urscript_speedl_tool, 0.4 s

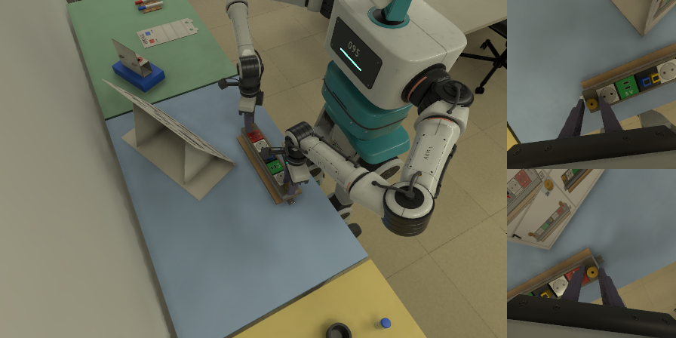R -8 874 737, 0 100 0, 18 0 98, 34. L 121 875 484, 0 100 0, -22 0 97, 34. Base. Camera 947, 1 85 53, 100 -1 0

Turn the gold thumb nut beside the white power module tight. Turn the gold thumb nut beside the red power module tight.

speedl(in_tool([0.000, 0.000, 0.001, -0.01, 0.00, -2.07]), a=5) # right
rq_move(187) # right
speedl(in_tool([0.000, -0.001, -0.001, 0.01, 0.01, -2.08]), a=5) # left
rq_move(186) # left
set_base([0.000, 0.000, 0.000])
